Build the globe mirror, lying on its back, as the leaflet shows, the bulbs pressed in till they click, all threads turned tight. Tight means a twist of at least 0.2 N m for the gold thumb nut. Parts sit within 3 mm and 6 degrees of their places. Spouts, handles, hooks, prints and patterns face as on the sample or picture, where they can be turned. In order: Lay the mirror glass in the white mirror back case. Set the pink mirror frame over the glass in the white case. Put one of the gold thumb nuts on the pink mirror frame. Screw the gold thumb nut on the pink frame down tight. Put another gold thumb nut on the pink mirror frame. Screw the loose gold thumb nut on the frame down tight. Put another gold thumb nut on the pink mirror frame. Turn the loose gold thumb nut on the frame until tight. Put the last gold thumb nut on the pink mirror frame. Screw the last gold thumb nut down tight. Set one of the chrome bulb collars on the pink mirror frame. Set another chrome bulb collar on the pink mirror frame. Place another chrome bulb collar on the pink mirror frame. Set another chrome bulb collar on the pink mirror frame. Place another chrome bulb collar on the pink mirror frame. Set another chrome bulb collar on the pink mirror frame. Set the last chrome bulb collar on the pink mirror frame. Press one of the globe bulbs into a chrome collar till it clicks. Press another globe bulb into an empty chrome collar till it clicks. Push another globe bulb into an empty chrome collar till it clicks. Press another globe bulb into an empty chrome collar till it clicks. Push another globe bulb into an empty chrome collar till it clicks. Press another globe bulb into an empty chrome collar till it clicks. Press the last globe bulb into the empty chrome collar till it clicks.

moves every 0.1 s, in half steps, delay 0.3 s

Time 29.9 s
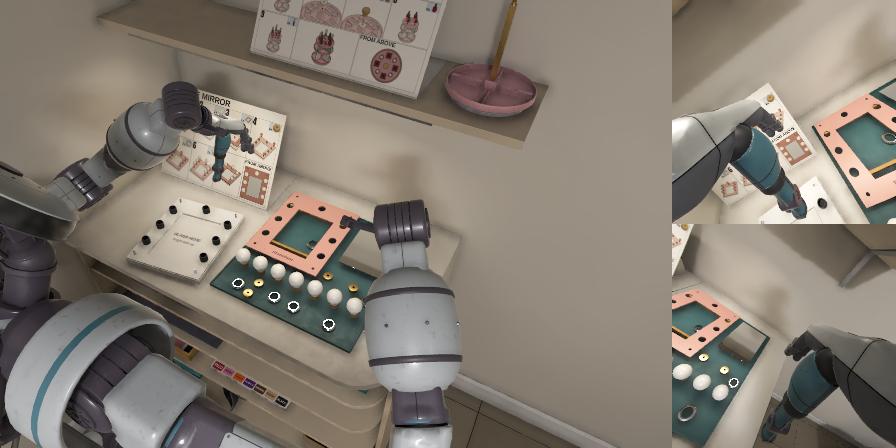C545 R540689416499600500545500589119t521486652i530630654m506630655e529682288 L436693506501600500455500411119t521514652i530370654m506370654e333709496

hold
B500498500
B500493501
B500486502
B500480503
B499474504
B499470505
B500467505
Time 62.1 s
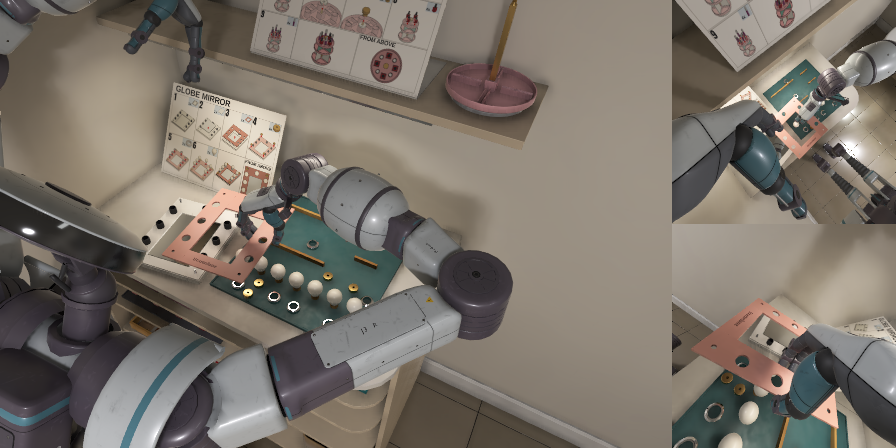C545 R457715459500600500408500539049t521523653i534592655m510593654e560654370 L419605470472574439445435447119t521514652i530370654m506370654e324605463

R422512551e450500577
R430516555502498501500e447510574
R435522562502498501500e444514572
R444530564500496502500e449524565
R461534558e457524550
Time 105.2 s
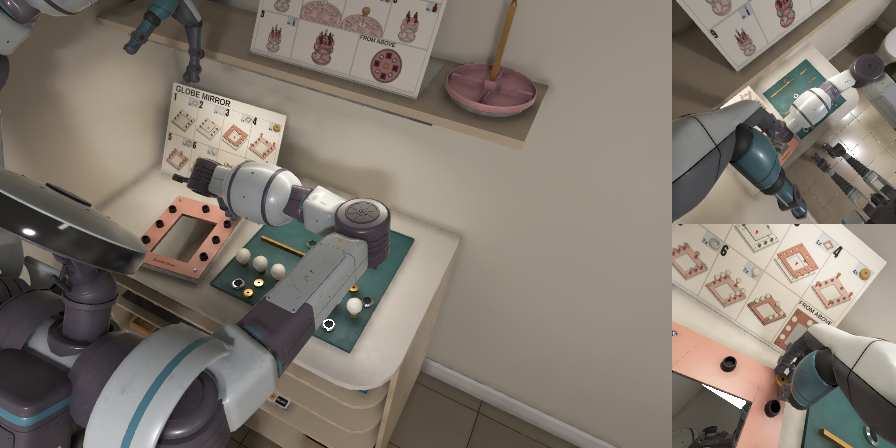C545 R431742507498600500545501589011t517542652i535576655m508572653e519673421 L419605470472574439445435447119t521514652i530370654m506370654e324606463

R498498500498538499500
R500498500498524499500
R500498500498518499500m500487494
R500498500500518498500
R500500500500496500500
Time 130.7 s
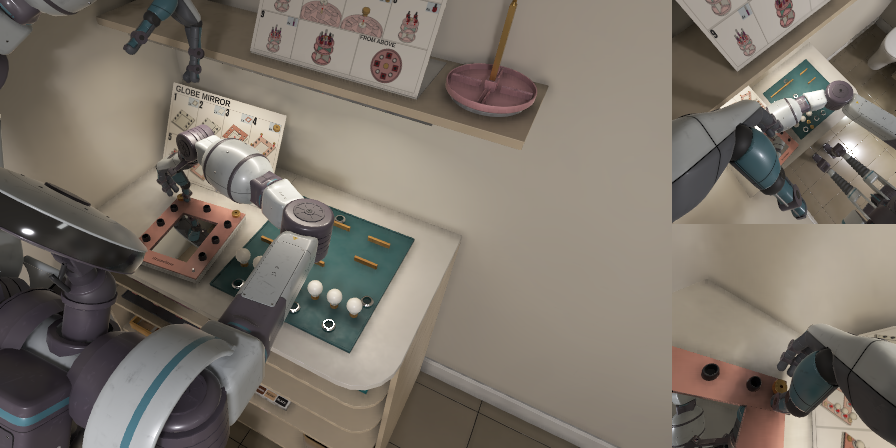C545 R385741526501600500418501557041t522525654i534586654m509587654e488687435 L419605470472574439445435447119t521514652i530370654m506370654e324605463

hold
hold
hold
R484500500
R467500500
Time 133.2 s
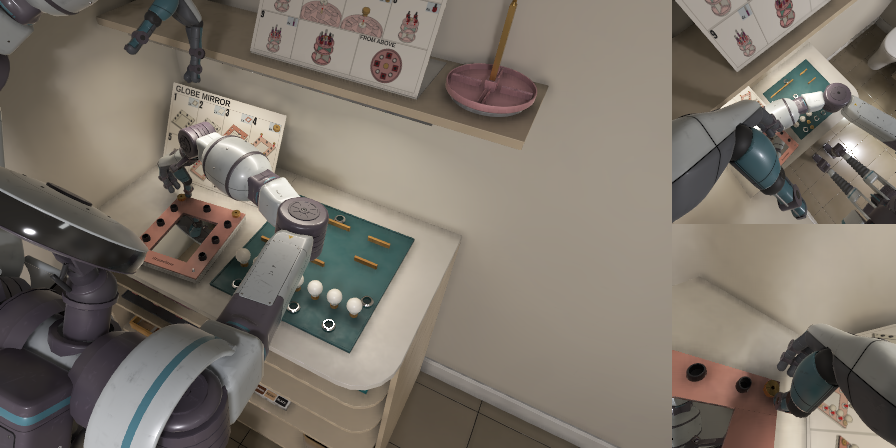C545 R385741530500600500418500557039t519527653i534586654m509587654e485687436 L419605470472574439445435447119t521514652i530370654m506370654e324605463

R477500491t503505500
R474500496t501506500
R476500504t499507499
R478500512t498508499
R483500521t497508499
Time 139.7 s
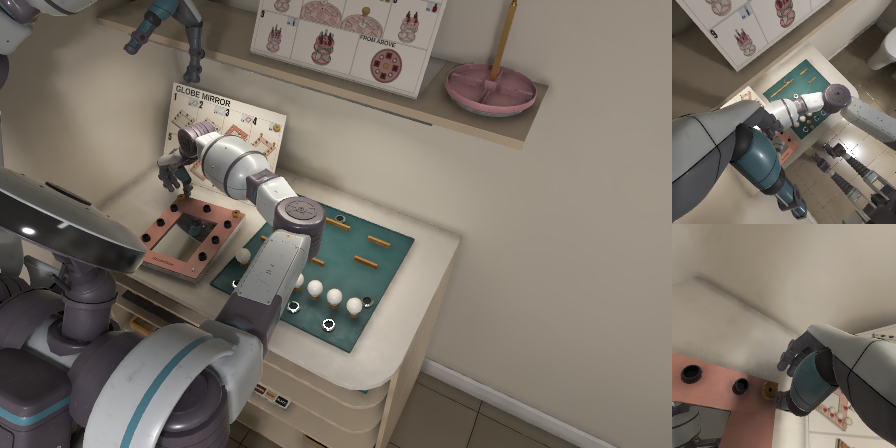C545 R385741531500600500417500556037t518529653i534586654m509587654e484687436 L419605470472574439445435447119t521514652i530370654m506370654e324605463

R502500491t501512498i499495500m500496499
Rt501509498i500496499m500496499
Rt500495501i501501500m500501501
R499500502500498500500i501501500m500501501
R500500500500480500500t500498501i500501501
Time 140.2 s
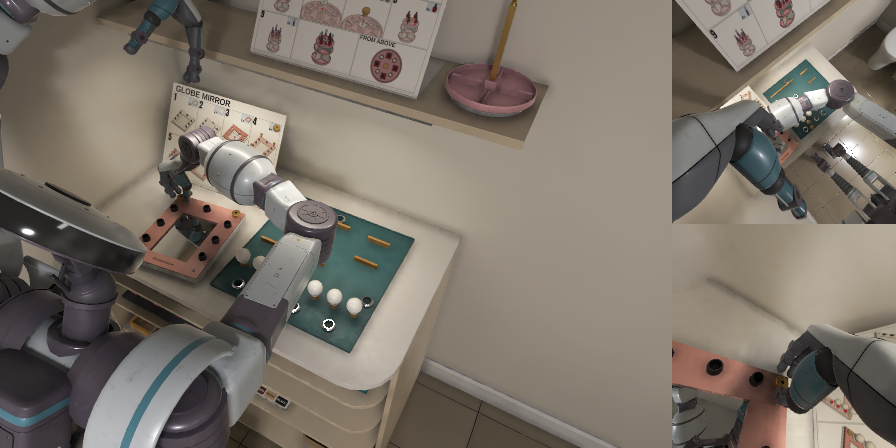C545 R386741525500600500418500557025t522537652i533582654m509583653e490687434 L419605470472574439445435447119t521514652i530370654m506370654e324605463

R502502500500458500500t500505499i500498500m500498500e481498507
R502502501500442500500t501511498i499496499m500496499e464490513
R500498502500432500500t500498500i500500501m500500501
R498500500498424500500i500502501m500502501e419496523
R496502501498420499500t499493502e397478526
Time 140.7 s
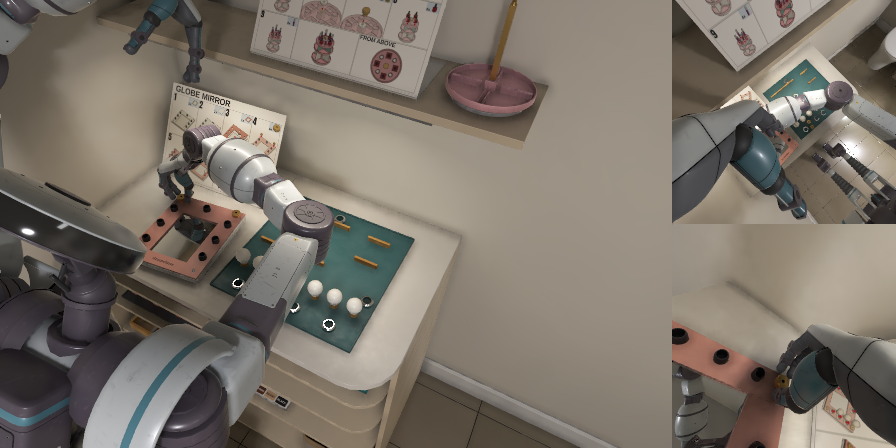C545 R387741525501600500408500538025t522536653i534582654m509582654e488688435 L419605470472574439445435447119t521514652i530370654m506370654e324605463

R499498504500424498500t500497501m500501500
R499500502500432498500
R500502500500454498500t500501500
R498500500500480498500
hold
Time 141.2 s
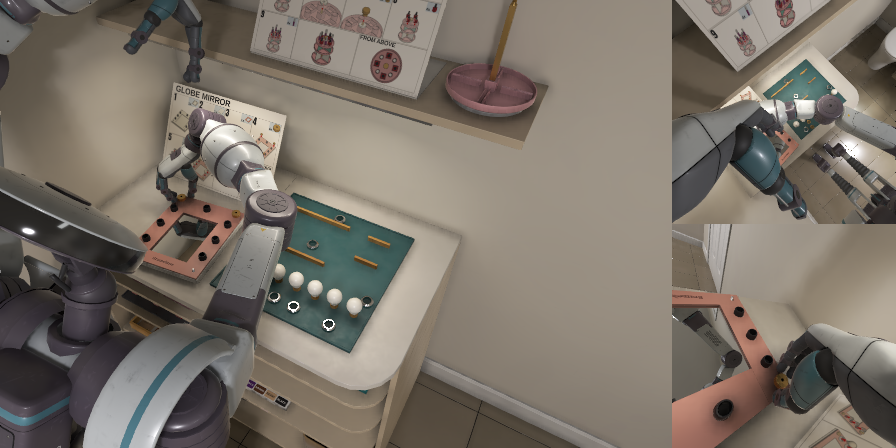C545 R387742526500600501404500471031t521532654i534583655m509583655e467685440 L419605470472574439445435447119t521514652i530370654m506370654e324605463

hold
R500498498500502498500t500502500i500498500m500499500
R499498496500506498500t500506500i500495500m500495500
Rt500509500i500492500m500492500
R502500500498506500500t500506500
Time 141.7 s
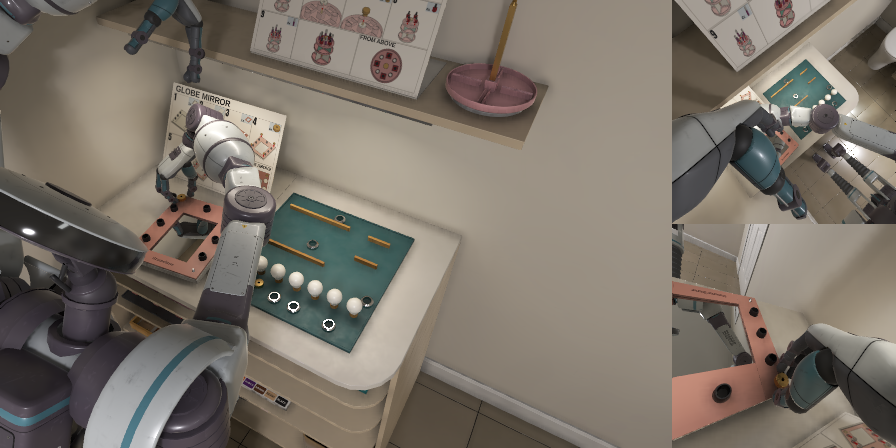C545 R387742526500600500410500457030t521533654i534583655m509583655e455683441 L419605470472574439445435447119t521514652i530370654m506370654e324605463

R500500500498518500500t500501500i500494500m500494500e534500495
R500502500500532500500t501508497i499496498m500497498
R502500500500542500500t502521493i499492497m499493496
R504500499500550502500t504532488i498487495m499488494
R501500498500552502500t505532488i497485495m499487494e581500485
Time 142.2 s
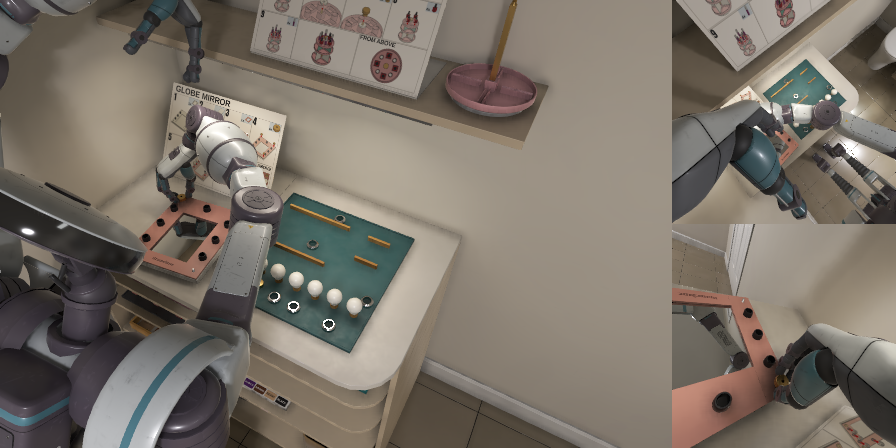C545 R386741525501600499405501468018t521537654i534576655m509576655e459684441 L419605470472574439445435447119t521514652i530370654m506370654e324605463

R500498498500550502500i497485494m499487494
R500498498500550502500t508530489
R500498500502550501500
R500498500502550500500t510530488e547470490
R500498500500552502500
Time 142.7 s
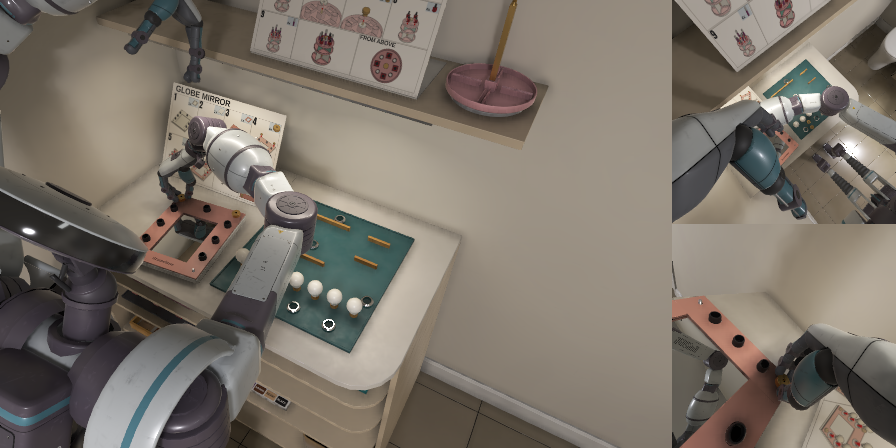C545 R387742525501600499401501513013t517542652i534574654m509575654e479684438 L419605470472574439445435447119t521514652i530370654m506370654e324605463

R500498500500552502500
R500498500500550502500e522452496
R500500500500538500500t512529489i496486495m499486494
R500498500500524500500
R500500500500494500500
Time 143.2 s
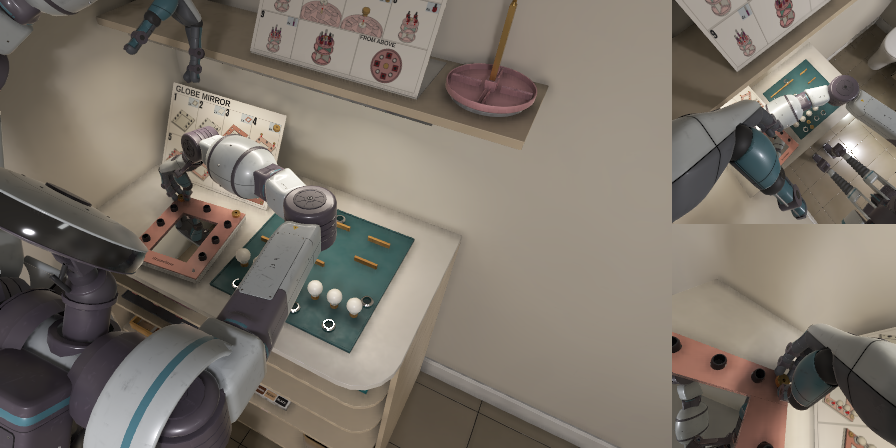C545 R387742525500600499417501556012t516542652i535574654m508575654e491677435 L419605470472574439445435447119t521514652i530370654m506370654e324605463

hold
Rt513529489
hold
hold
R500500502500512500500
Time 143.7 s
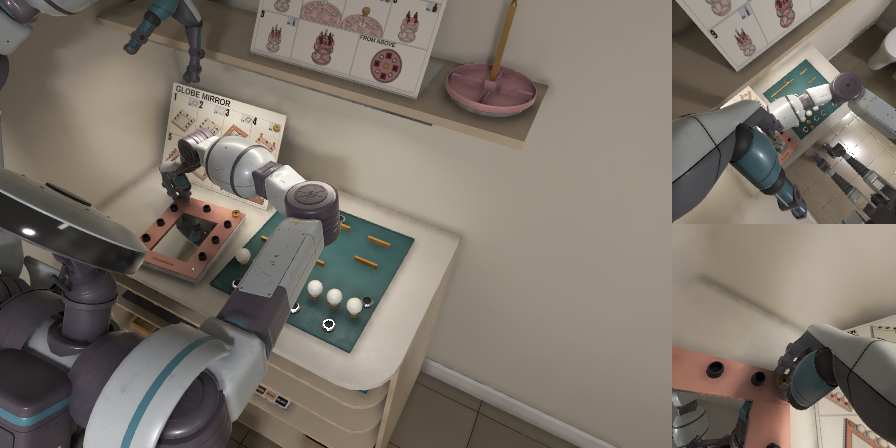C545 R387741524500600499421501562012t517543652i534574654m508576654e492673435 L419605470472574439445435447119t521514652i530370654m506370654e324605463

R499502504502526500500
R499502504502532500500
R501500504502530500500t513530488i496485494e500470500
R501502504500520500500
hold
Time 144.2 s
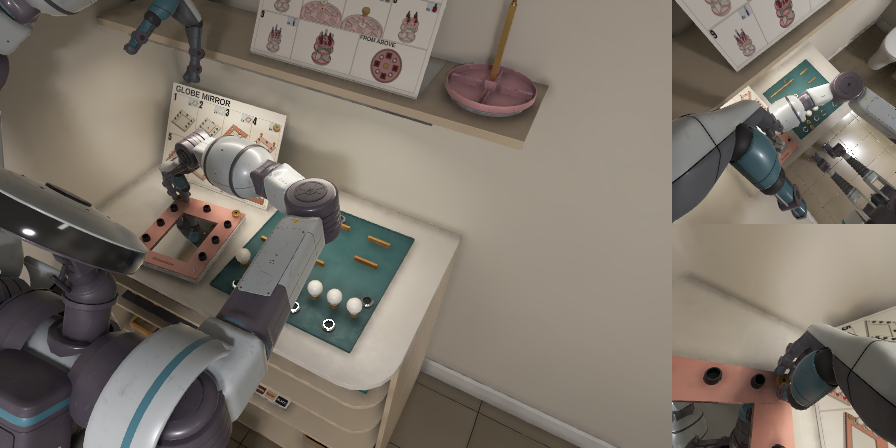C545 R387741524500600500429500570012t518542652i534574654m508575654e492671435 L419605470472574439445435447119t521514652i530370654m506370654e324605463

hold
R500502502500500500500
hold
Rt514530488m500485493
hold
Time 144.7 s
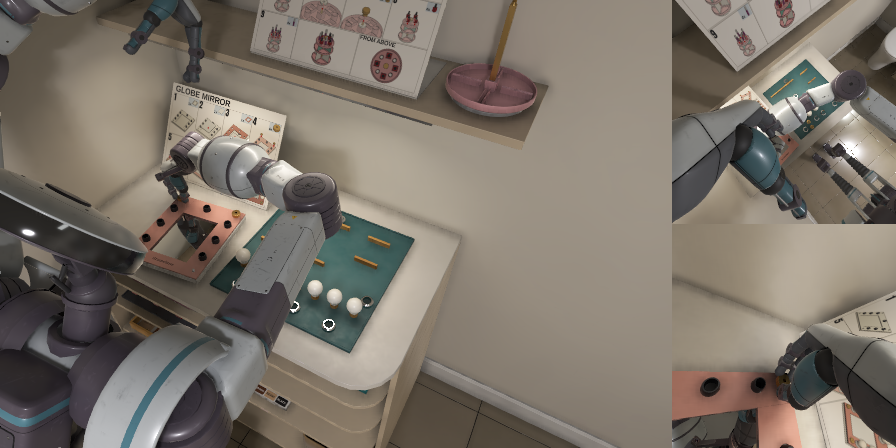C545 R387741524500600500436500577012t518542652i534574654m508576654e492668435 L419605470472574439445435447119t521514652i530370654m506370654e324606463

R500500500500500500500
hold
hold
hold
Rt513529489m500486494
R501500504500504500500t506514496i498493498m500493497
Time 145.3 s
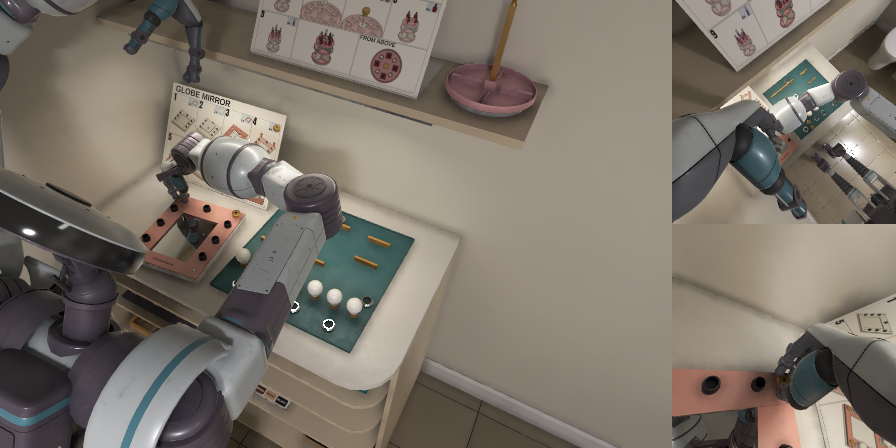C545 R387741524500600500435500576013t519542653i534574654m508576654e493668435 L419605470472574439445435447119t521514652i530370654m506370654e324605463

R501500504500506500500t499500500i500501500m500499500
Rt500500499m500501500
R501500504500504500500t501501500m500499500
R503490503t501501500m500500499
R502476500500500500500t501501500i499500500m500501500
R505464486500490500500t501498500i499503500m500505500
R508464467500480500500t501492500i500508500m500509501
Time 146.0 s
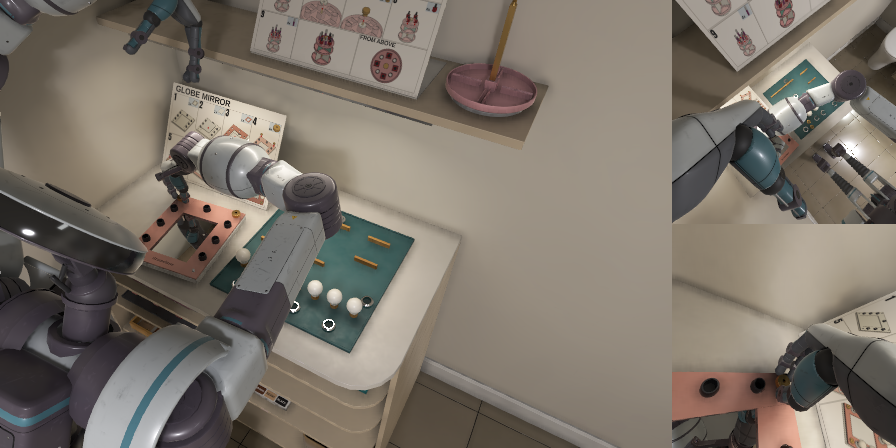C545 R387741525500600500437500577017t519539653i534576654m508577654e492668435 L419605470472574439445435447119t521514652i530370654m506370654e324605463

R520472443500474500500t501490500i500509500m501509500e548486479
R530482424500474500500t501493500m501505500
R542490413500474500500t501497500
R546496407498474500500
R549498409496474499500e572508459
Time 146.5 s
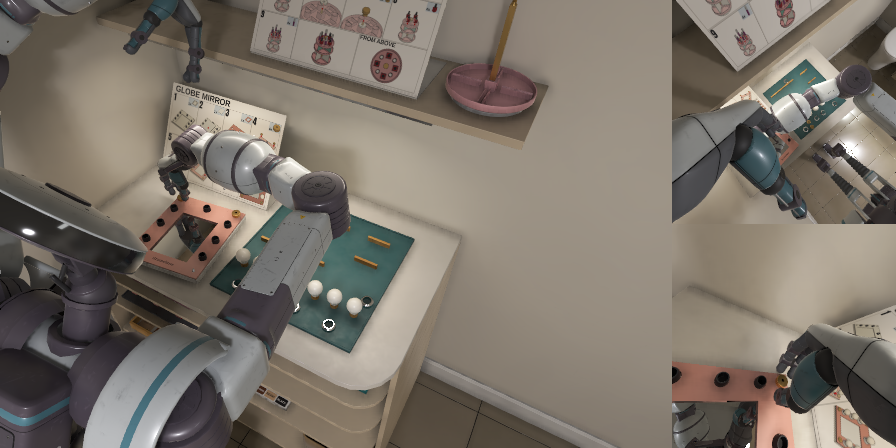C545 R388734520500600500430500571027t520535653i534582654m508583655e499665432 L419605470472574439445435447119t521514652i530370654m506370654e324605463

R551500410498472499500e571506455
R554500412498472500500e572510450
R558502413496474501500e571514447
R560504414496474499500e567518446
R561504416498472499500e562518445
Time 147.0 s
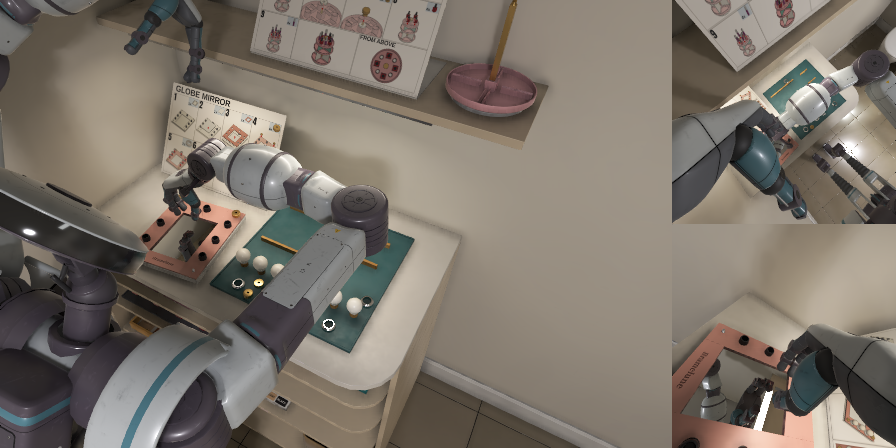C545 R401732494500600501413500550036t521530653i534586654m509586654e519666421 L419605470472574439445435447119t521514652i530370654m506370654e324606463

R561504418498472500500e561518441
R563504418496474501500e562518436
R568506418496474499500e558516436
R569506422498472499500e553518435
R570506426498472499500e552520431
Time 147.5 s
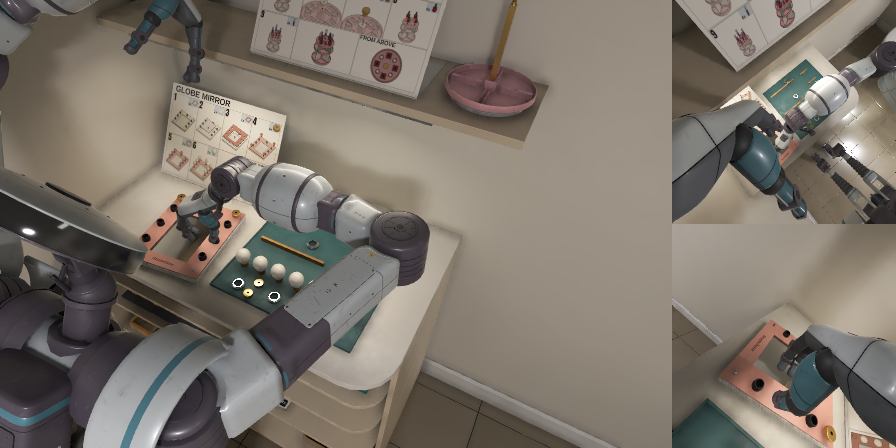C545 R417732472500600502404499527036t521530653i534586654m509586654e537669406 L419605470472574439445435447119t521514652i530370654m506370654e324605463

R572508426498474499500e545518433
R571510432498474499500e543512433
R567510441498474499500e536512439
R558512454496474499500e525510454
R547514465496474499500
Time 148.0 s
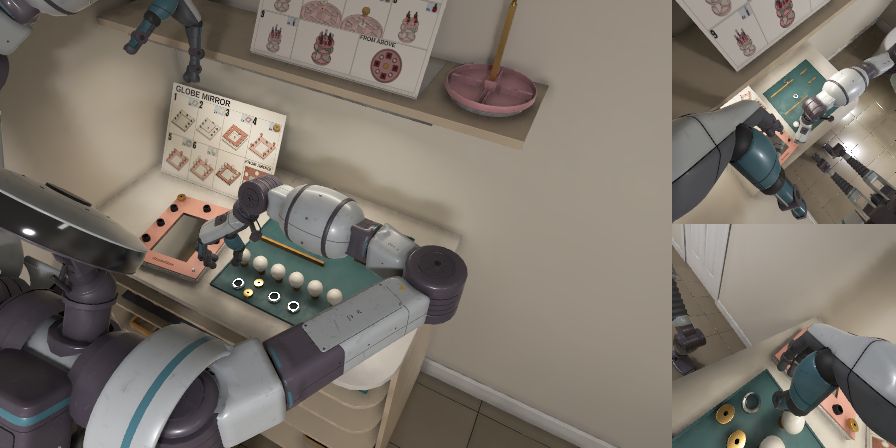C545 R435734451500600501400500503036t521530653i534586654m509586654e552674387 L419605470472574439445435447119t521514652i530370654m506370654e324605463

R533516477498476499500
R520516489498482499500
R509510496498490499500
hold
hold
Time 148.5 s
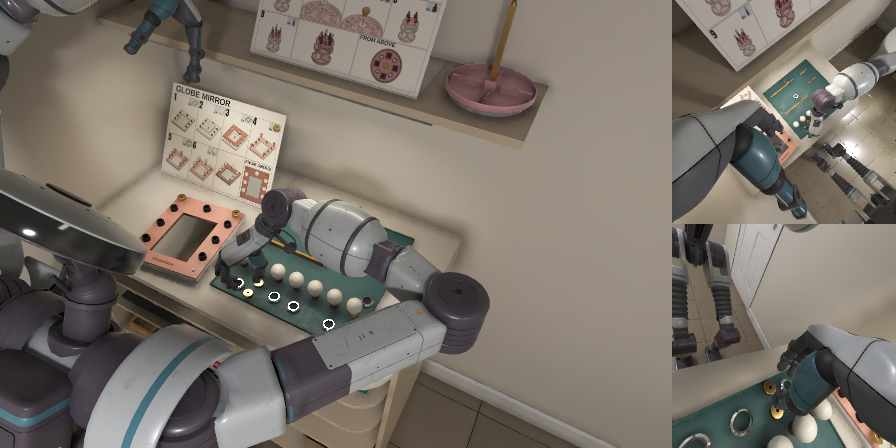C545 R449737439499600501402500479036t521530653i534586654m509586654e558677375 L419605470472574439445435447119t521514652i530370654m506370654e324606463

R500502500500500500500
hold
R500502500t501502500i500499500m500499500
R498508499i500501500m501500500
R495518497t501505500i500498500m500498500
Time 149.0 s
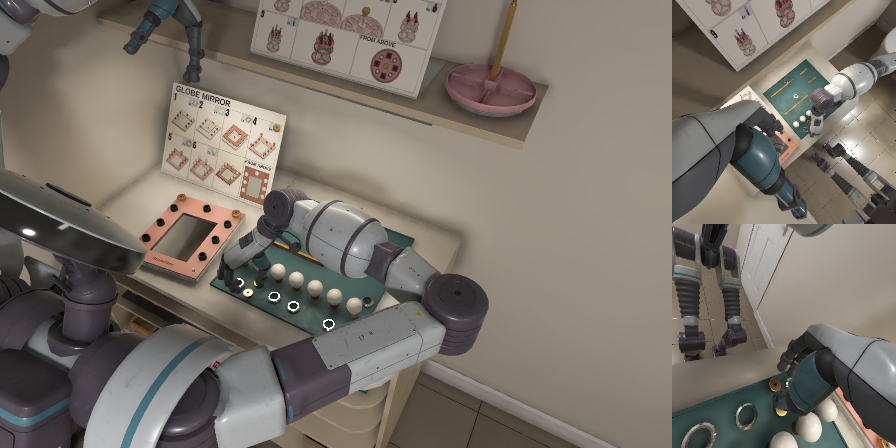C545 R450738438500600500403500475036t521530653i534586654m509586654e558678376 L419605470472574439445435447119t521514652i530370654m506370654e324606463

R496524499t500501500i500499500m500499500
R496526499i500499500
R498524500t500504499i500498499m500498499
R500520500t500501500i500499500m500499500e500502500
R500514500t500503500i500496500m500496500e500498500
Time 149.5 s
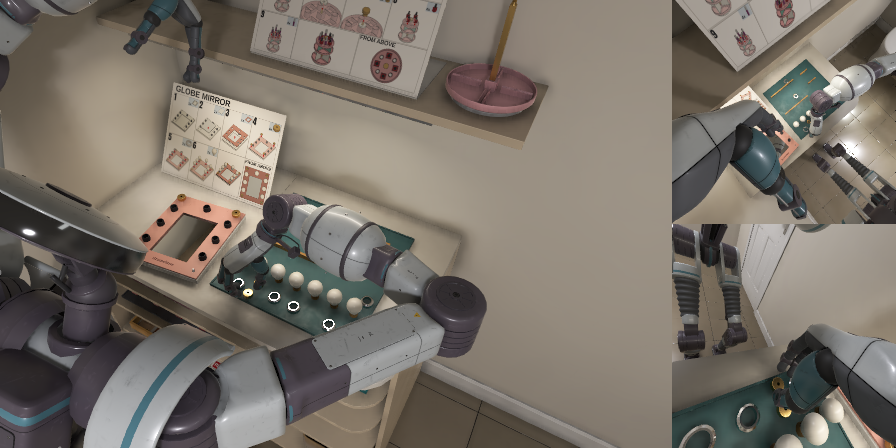C545 R449742438500600500403500475031t522533653i534585654m509585654e558680376 L419605470472574439445435447119t521514652i530370654m506370654e324606463

R500508500t500505501i500494501m500493501
Rt500508500i500491500m500490500
Rt500504500i500495500m500495500
Rt499500500i500498500m500499500
Rt500505499i499497499m500498499
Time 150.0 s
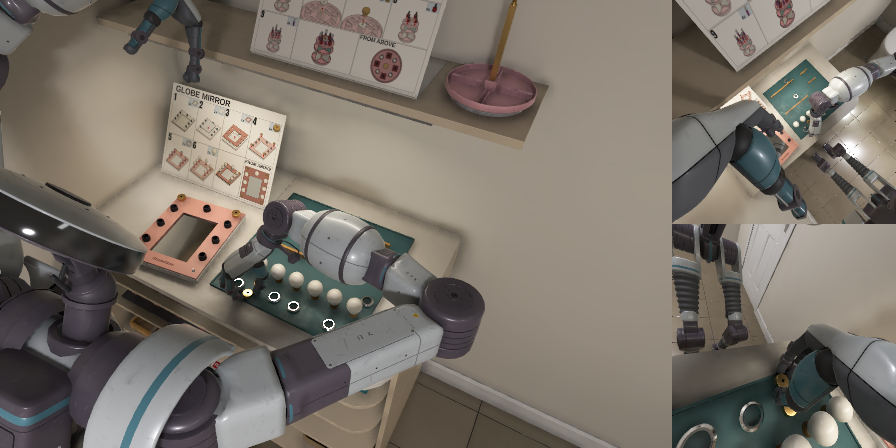C545 R449746438500600500403500475022t522538653i534580655m509579655e557682376 L419605470472574439445435447119t521514652i530370654m506370654e324605463

R500502500t501510497i499495498m500496498
Rt501513496i499493497m500495497
Ri499493498
Ri499492498m500494498
Rt500507498i499494499m500496499
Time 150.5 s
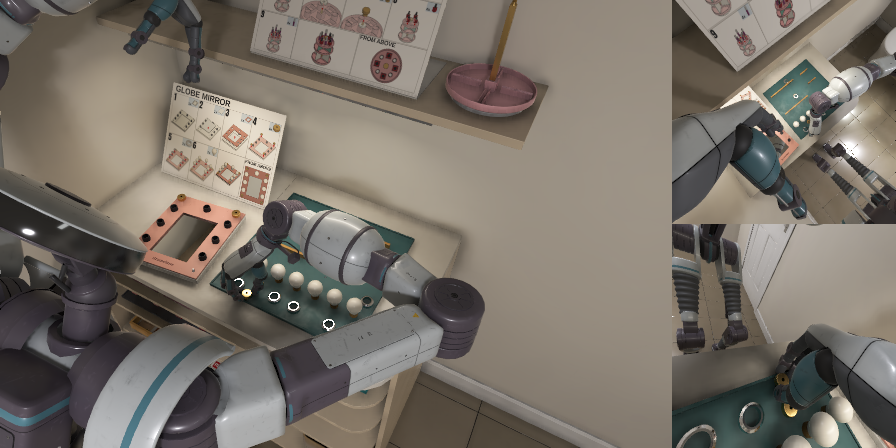C545 R449746438500600500403500475017t522540653i534579655m509576654e557682376 L419605470472574439445435447119t521514652i530370654m506370654e324605463

R502492500
R500482500
R493468504502496500500
R480460509500492498500
R456462520500492498500
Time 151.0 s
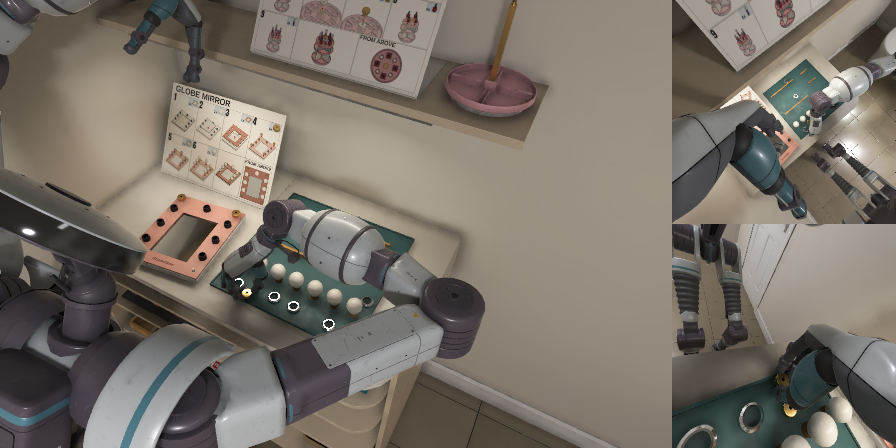C545 R449745438500600500403500475017t522540653i534578655m509576654e557682376 L419605470472574439445435447119t521514652i530370654m506370654e324605463

R432468532500492500500e459484573
R413476539500492500500e442488589
R404480543500492500500e433490594
R404486543500490500500t502509498e428492591
R411490539500490502500t502510498i499494498e428498581
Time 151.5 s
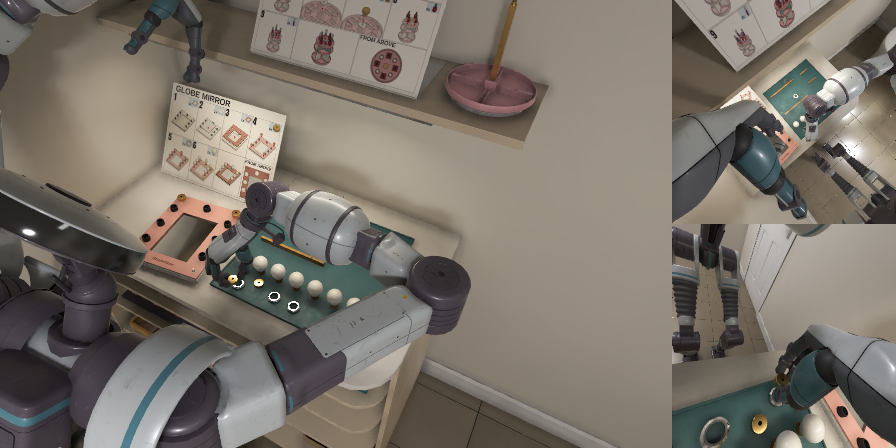C545 R438736443500600500405500468016t521540653i534578655m509575654e552678386 L419605470472574439445435447119t521514652i530370654m506370654e324605463

R426498532500492502500t502511497i499493498m499496498e438502564
R442506525502492501500
R465514515502494500500t502511497
R482518509500494500500t502509497m500497499
R493512504t502507498i499494498m500498500
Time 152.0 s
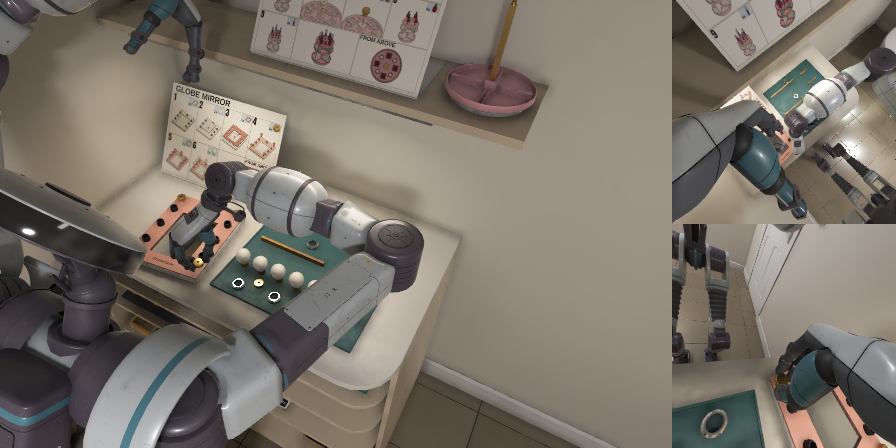C545 R415734454500600500408500461016t521540653i534578655m509575654e533676409 L419605470472574439445435447119t521514652i530370654m506370654e324605463

R498504500502500501500
hold
Rt501508498
hold
R500504500
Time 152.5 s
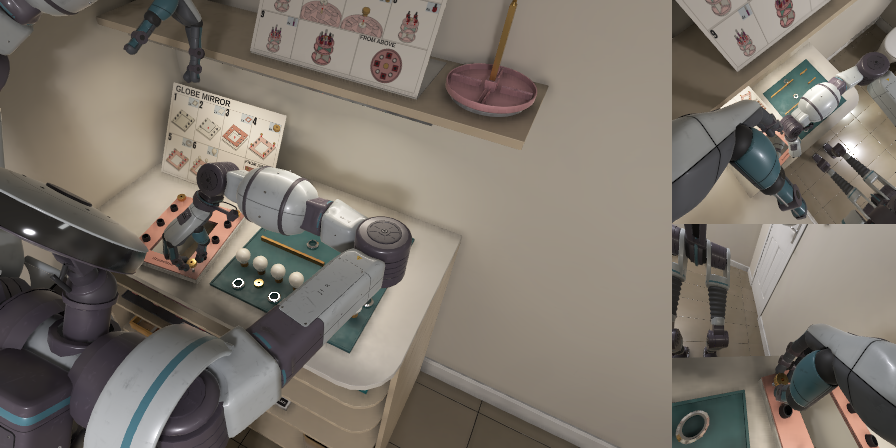C545 R411737455500600500409500458016t522540653i534578655m508575654e528679413 L419605470472574439445435447119t521514652i530370654m506370654e324605463

R501508498498500500500
R501510498
R500512498
R500512498
R500510500
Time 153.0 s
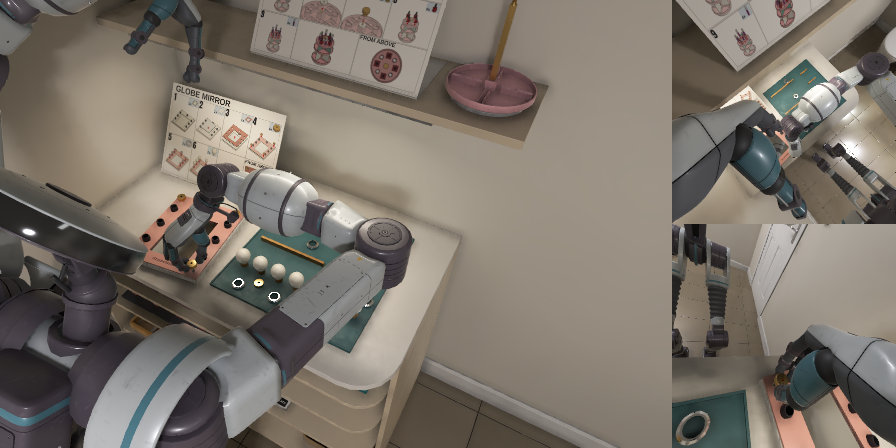C545 R411738455500600500409500458016t522540653i534578655m508575654e528679413 L419605470472574439445435447119t521514652i530370654m506370654e324606463

R500508500
R500506500500504500500
R500502500500522500500e515488488
R502500500500542500500
R503498497500562500500
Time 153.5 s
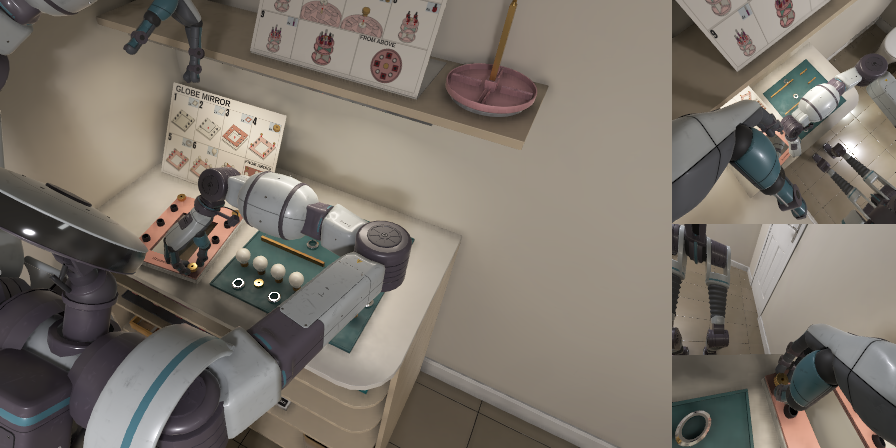C545 R411740455500600500409500458016t522540653i534578655m508575654e528681413 L419605470472574439445435447119t521514652i530370654m506370654e324606463

R501500496500574502500t502509498i498493498e542458462
R501500496502572501500t503511497i498492498
R501498496502566501500m500498499
R501498496500564502500e519486479
R499500496500564500500e518538481
